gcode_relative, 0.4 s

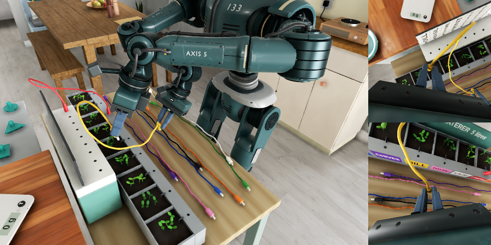R 390 42 123, 46 -15 -88, 34 -88 33, 12. L 585 181 282, 39 -13 -91, -58 -81 -14, 12. Base. Camera 727 670 673, -45 -65 -61, -82 57 0

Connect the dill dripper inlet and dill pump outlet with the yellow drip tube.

T1 G91 G1 X64.7 Y34.1 Z-0.9 A8.1 B-11.1 C-5.6 S0.0
T2 G91 G1 X32.7 Y-15.9 Z-59.2 A-11.5 B-7.1 C7.9 S0.0
